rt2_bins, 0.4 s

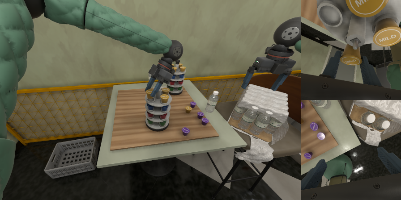R 669 -399 301, 0 0 -100, 0 -100 0, 110. L 634 79 256, -36 43 -83, -77 -63 0, 41. Base. Camera 148 9 565, 80 11 -59, 14 -99 0

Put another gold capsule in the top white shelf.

0 128 128 128 128 128 128 0 129 127 126 128 128 129 168 128 128 128
